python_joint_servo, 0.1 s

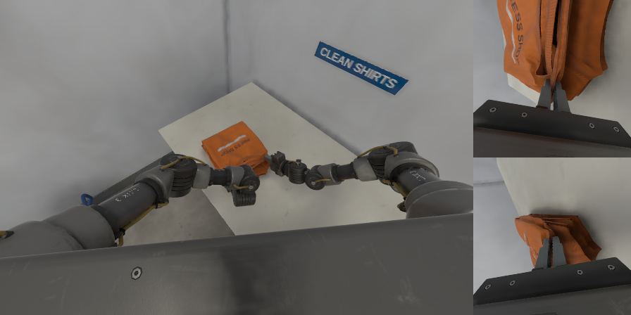R joints 52 37 -120 84 29 -25 -13, 563 -209 80, 73 38 -56, -50 -26 -83, 5. L joints 51 -13 -110 66 -78 -77 -74, 469 -9 82, 71 20 -67, -65 -18 -74, 7. Torso joints 943. Base. Head -5 58. Camera 119 -5 824, 53 -5 -85, -9 -100 0
right.servo_j([0.910, 0.650, -2.100, 1.462, 0.509, -0.437, -0.233])
right.gripper.move(0.005)
left.servo_j([0.887, -0.226, -1.928, 1.145, -1.366, -1.352, -1.283])
left.gripper.move(0.007)
torso.move(0.943)
base.move(0.000, 0.000, 0.000)
head.move(-0.088, 1.013)

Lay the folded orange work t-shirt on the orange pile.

right.servo_j([0.912, 0.651, -2.099, 1.464, 0.506, -0.438, -0.231])
right.gripper.move(0.000)
left.servo_j([0.886, -0.226, -1.923, 1.149, -1.373, -1.350, -1.282])
left.gripper.move(0.005)
